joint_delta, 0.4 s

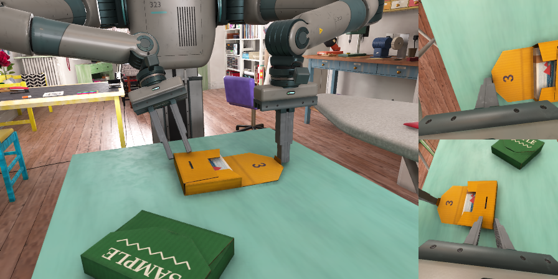R joints 83 31 -106 128 -138 71 109, 546 -44 38, 45 24 -86, 4 -97 -25, 33. L joints 86 37 -101 101 83 -78 -112, 599 193 19, 0 2 -100, 5 -100 -2, 0. Torso joints 675. Base. Camera 1181 -85 280, -93 17 -33, 19 98 -4

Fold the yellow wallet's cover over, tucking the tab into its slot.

R498498498497501500499499 L498496501498499499503501 B500500500
